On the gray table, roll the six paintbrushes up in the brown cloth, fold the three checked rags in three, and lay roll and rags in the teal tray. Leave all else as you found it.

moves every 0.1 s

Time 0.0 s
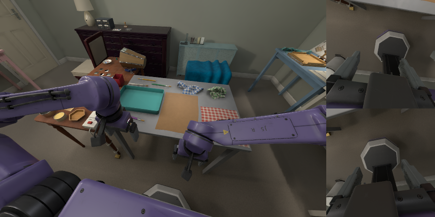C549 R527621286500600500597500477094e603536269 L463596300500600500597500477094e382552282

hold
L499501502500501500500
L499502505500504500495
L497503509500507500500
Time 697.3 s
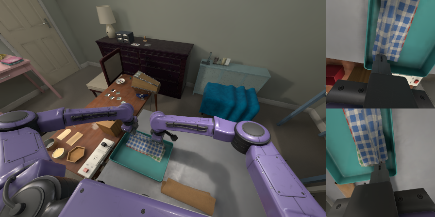C549 R497656321501600500535500594003e573583292 L454658338500600500465500406002e387573296

R503511507 L503510507
R503511508e500510498 L503511507
R503509507 L503509507
R502508506 L502508506
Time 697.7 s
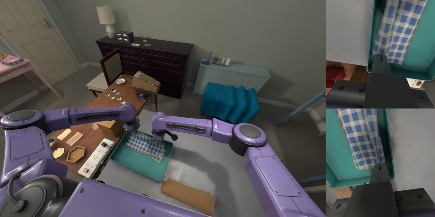C549 R498659324501600500535500594003e573586292 L455662340500600500465500406002e390575298

R502506505 L502506504
R501505503 L501504503
hold
hold
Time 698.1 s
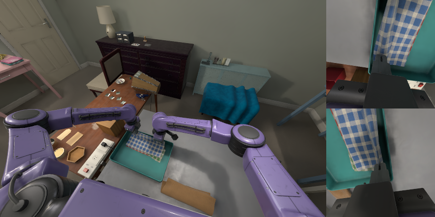C549 R498662325501600500535500594003e572587292 L455664341500600500465500406002e391576299

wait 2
R500500499 L500500498
R499500497 L499500497
R499501495 L498500495
R498501494 L497499493
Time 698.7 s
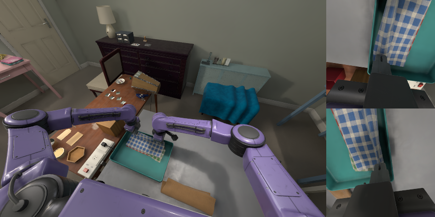C549 R498662325501600500535500594003e572587292 L455664341500600500465500406002e390576299

R497502492 L497499491
R496503490 L496500490
R496503489500499501500 L496501489499500500500
R497504490 L495502488
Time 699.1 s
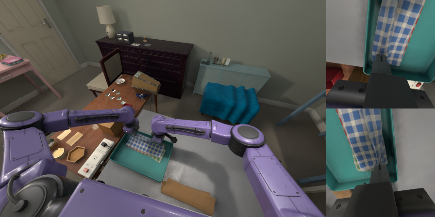C549 R497663322500600500535500594003e572587292 L454664337500600500465500406002e388575297

R497505491 L496503488
R497505491 L496504488
R496505491e499506499 L496505489
R497506491 L496506489
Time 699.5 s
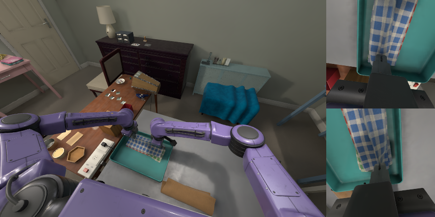C549 R496664318500600500534500594003e572588291 L452665333500600499465500406002e386576294

R497507491 L496506490
R497508492 L497507490
R497508493 L497508491
R497509493 L497509492
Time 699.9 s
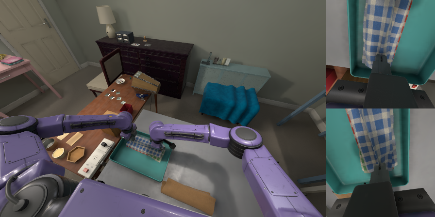C549 R495667316500600500534500594003e572589291 L451667330500600499465499406002e385576293

R498511495 L497510494
R499512497 L499511496
R500511499 L500511498
R501509501 L500509500
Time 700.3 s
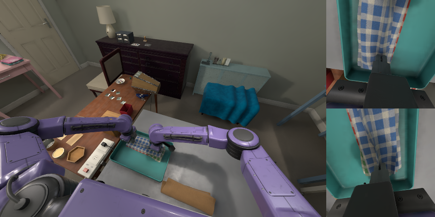C549 R494671314500600500534500594003e571591291 L450671328500600499465499406002e385577293

R501507501 L500507501
R501505501 L500505501
hold
hold
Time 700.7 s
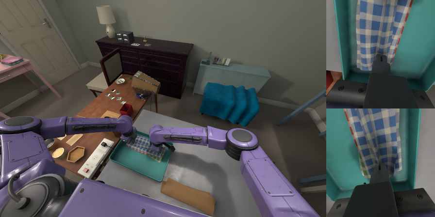C549 R494673315500600500534500594003e571592291 L450673329500600499465499406002e386578293

hold
R500501500500500500490 L501500500500500500490
R501503502 L501503500
R501504503 L500506501
R502504504 L500508501
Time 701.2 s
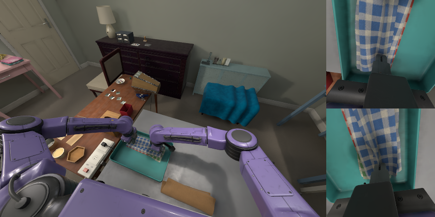C549 R494674315500600500534500594003e570592290 L451674329500600499465499406002e386578294

L500507501
R501501502 L500505500
R501500501500500500510 L500503500500500500510
R500499500500500500507 L500502499500500500507
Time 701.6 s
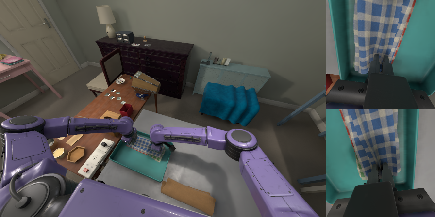C549 R495674316500600500534500594013e570593290 L450676329500600499465499406012e387578295

R499499498 L500501498
R499501497500500500503 L499499498
R499502496500500500510 L499498497500500500508
R499502496 L499498497
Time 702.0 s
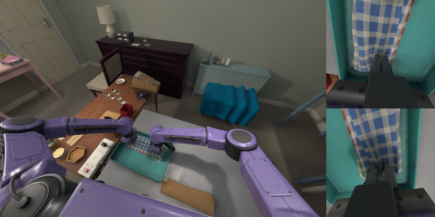C549 R495675315500600500534500594019e570593290 L450676328500600499465499406016e386578294

R498501496500500500505 L499499497500500500512
L499500498
R499500497500500500505 L499500498500500500504
R499500497 L499500497
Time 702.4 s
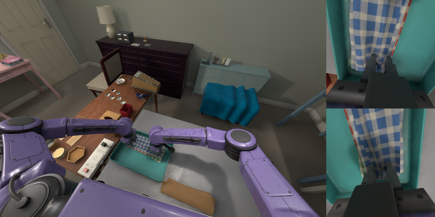C549 R494675314500600500534500594029e570593290 L450676327500600499465499406024e386578294

R499500496500500500505 L499500497500500500504
R499500496 L499501497
R499501496 L499501497
hold
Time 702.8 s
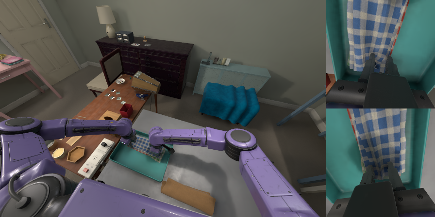C549 R494675313500600500534500594034e570592291 L449676326500600499465499406028e385578293

hold
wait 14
R500498500 L500499500
R500495500 L500496500
R500492500 L500493500
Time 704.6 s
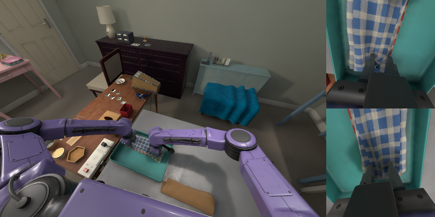C549 R494675313500600500534500594034e570592291 L449676326500600499465499406028e385578293

R500489500 L500490500
R500486500 L500487500
R500484500 L500484500
R500483500 L501482499
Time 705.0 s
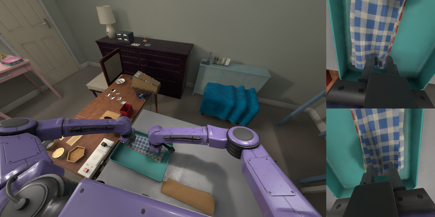C549 R494670312500600500534500594034e571589291 L449671326500600499465499406028e384577291

R500483500e503493501 L500482499
R500484500 L500484500
R500487500 L500487500
R500490500 L501490500
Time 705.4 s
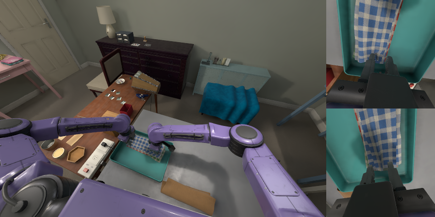C549 R494665313500600500534500594034e572587292 L449666326500600499465500406028e383575290

R500492500 L500492500
hold
L500498500
hold
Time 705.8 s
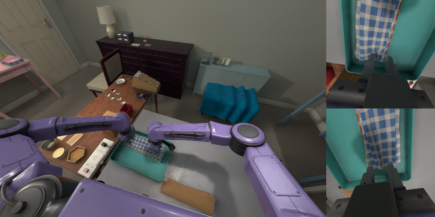C549 R494663313500600500534500594034e572585292 L449664326500600499465499406028e382575289

hold
R500502500 L500502501
R501505500500500500495 L499505503
R502510501 L498509505
R502513501500501500494 L497511507501500500500
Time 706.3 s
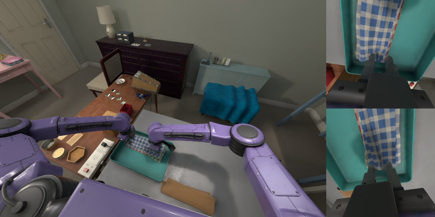C549 R494665313500600500534500594026e572586292 L449666327500600499465499406028e383575290

R502515502 L496513508
R502515502e499511498 L496513508
R502512502 L497511507
R501510501 L498509505
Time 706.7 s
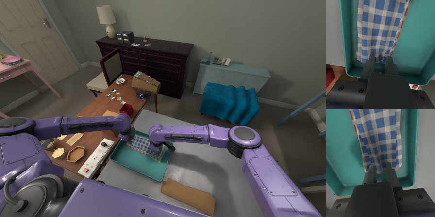C549 R494670313500600500535500594026e571589291 L448670330500600500465500406028e384576291

R501510501 L499510503
R501512500500500500497 L499512501
R500513500500500500497 L500512500
R500511499 L500511500
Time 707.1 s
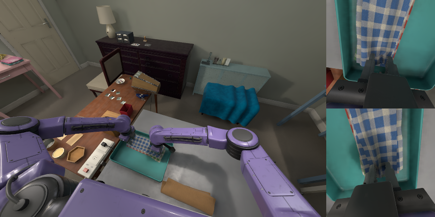C549 R495674314500600500535500594023e571591291 L447674330500600500465500406028e385577293

R500509500 L500509500
R500506500 L500506500
hold
L500501500
hold
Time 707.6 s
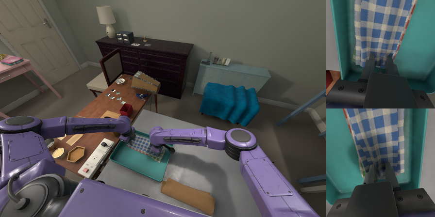C549 R494676314500600500535500594023e570592291 L447676330500600500465500406028e386577294

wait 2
L500501500
R500501500
L500502500
R500501500500500500504 L500502499500500501503
R500500499
R500501498500500500503 L500501499
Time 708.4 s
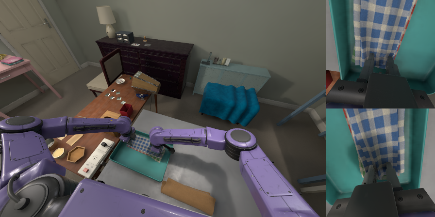C549 R494676314500600500535500594027e570592291 L447676330499600500465500406031e386578294

R499501498 L499501499
R499501498500500500503 L499501498500500500505
R499500498
R499500498500500500503 L499502498
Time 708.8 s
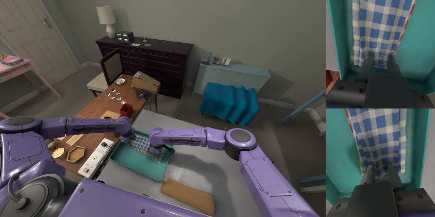C549 R494676313500600500535500594033e570592291 L447676330499600501465500406036e386578294

R500501498 L499502498
R499501498500500500503 L499501497499500500504
hold
R499501499
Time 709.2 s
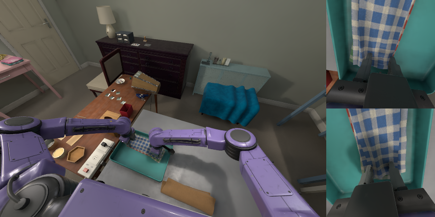C549 R494676312500600500535500594038e570592291 L447676329499600501465500406040e385578293

R500501499 L500502499
hold
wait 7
R500498500e500498500 L499499499e500498500
R500492500e500492500 L499493499e500491500
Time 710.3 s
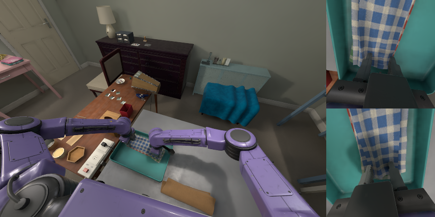C549 R494676312500600500535500594038e570592291 L447676329499600501465500406040e385578293

R500483500e500483500 L500483499e499483499
R500474500e500475500 L500474500e499476499
R500469500e500470501 L501468500e499472498
R500470500e500471500 L500470499e499472499
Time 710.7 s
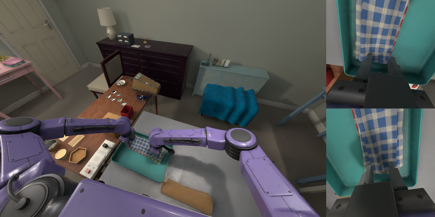C549 R494675312500600500535500594038e570591291 L447676329499600500465500406040e385578293

R500473500e500473500 L500473500e500472500
R500479500e499478499 L500480500e502475502
R500488500e499486499 L500488501e502483502
hold
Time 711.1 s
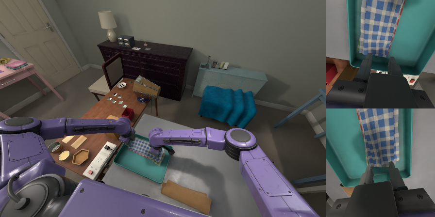C549 R494676312500600500535500594038e570592291 L447677329499600500465500406040e386578293

hold
hold
hold
R503499497500500500503 L505499495500500500503
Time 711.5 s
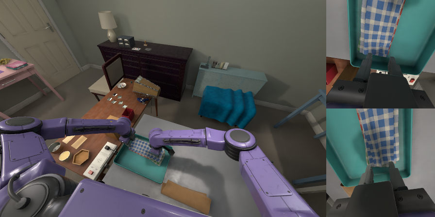C549 R494677312500600500535500594038e570592290 L447677329499600500465500406040e386578293

R505499493500500500506 L509499491500500500506
R509498488 L516498485
R513498484500499500506 L521498481500499500506
R517497480 L528497474
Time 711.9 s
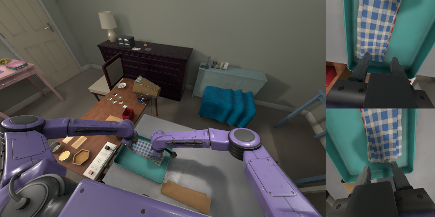C549 R497676308500600500535500594050e573591290 L453677324499600500466500406052e387578295

R519497476500499500506e522496497 L533497470500499499506
R520497474499499500500e523497496 L537496467500499499500
R522498473499499500507e524497495 L537497466500499499506
R522498473e523495495 L537497465500499500500
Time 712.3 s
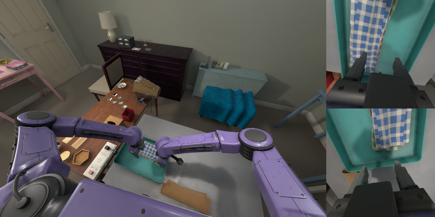C549 R504675299500600500534500594063e581589289 L465676313500600500467500406064e392579300

R522497473500499500506e523495494 L537497466500499500505
R522497473e523496493 L538496466
R524498472500499500505 L537497466500499499506
R526499470 L537498465e536511521
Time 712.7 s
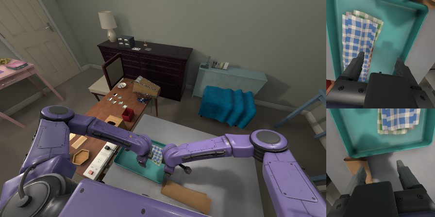C549 R512674289499600500533500595074e589588287 L478675301500600501468501405075e402581309

R528500468499499499505 L536499465500499500504e539514520
R531501466 L536500464
R533501464499500500505e531498483 L535501463499500500505
R534501464500500500500e532500480 L535501463
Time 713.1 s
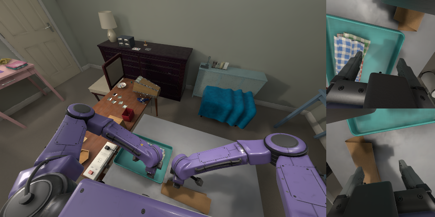C549 R524674277500600500532500595084e599586283 L491675288500600500468500405084e417586316

R535502463500500500505 L535501463500500499505
R535502463 L535502463
R535502464500500500504 L535502464500500500504e551516504
R535503464 L535503465e552518499
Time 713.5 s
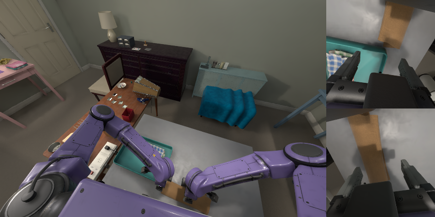C549 R534675266500600500532500595093e611586274 L502675277500600501468501405093e435591319

R535506466 L535505466e549518496
R531509471 L531509471e543517493
R527512477499500499500 L527512478500500499500e534517491
R520513485 L520513485
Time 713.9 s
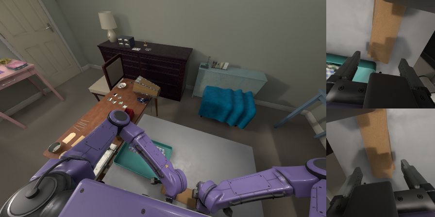C549 R546679255500600500532500595093e620586263 L514679266500600500468500405093e451597317

R514511490 L515511491
R508507495 L508507495
hold
hold
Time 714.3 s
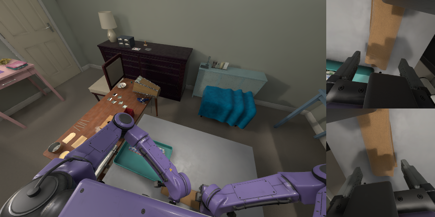C549 R549681253500600500532500595093e623586259 L517681264500600500468500405093e456600315

hold
hold
R500503501 L500502501
R500505502 L501505501
R500509502 L501509502
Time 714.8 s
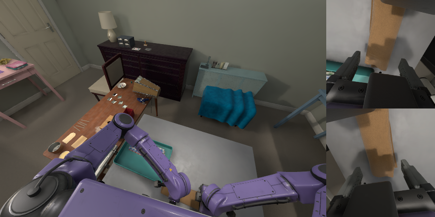C549 R550682254500600499532500595093e623587260 L517682264500600500468500405093e456600315

R500512502 L501512502
R500516502501500500500e498511499 L501516502
R500518502 L501518502
R500518501 L501518501e499511495
